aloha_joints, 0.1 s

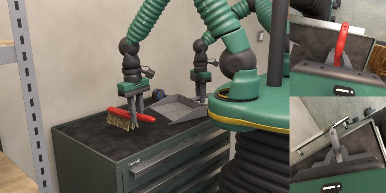R joints 36 51 57 116 -60 50 -16, 448 -139 40, 0 -2 -100, -96 29 0, 22. L joints 24 21 -2 123 4 39 -33, 374 340 96, -3 -5 -100, 5 100 -5, 21. Torso joints 773. Base. Camera -398 1002 474, 71 -65 -28, -68 -73 -4
[0.420, 0.371, -0.041, 2.147, 0.078, 0.675, -0.568, 0.19, 0.632, 0.897, 1.000, 2.017, -1.056, 0.877, -0.287, 0.20, 0.773, 0.000, 0.000, 0.000]

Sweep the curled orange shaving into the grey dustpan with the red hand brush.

[0.435, 0.464, 0.018, 1.989, 0.089, 0.761, -0.685, 0.00, 0.637, 0.896, 1.003, 2.020, -1.054, 0.875, -0.290, 0.00, 0.773, 0.000, 0.000, 0.000]
